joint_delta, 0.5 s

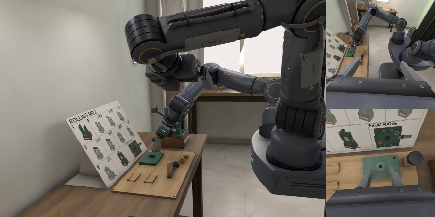R joints 17 68 50 96 70 -61 82, 588 -63 67, 51 -1 -86, -1 -100 0, 46. L joints 66 21 42 74 21 115 65, 358 350 389, -15 -87 -47, -99 16 2, 110. Torso joints 503. Base. Camera 232 996 459, 28 -94 -19, -96 -27 -5

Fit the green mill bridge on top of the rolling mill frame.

R494552469437471534485500 B500500500
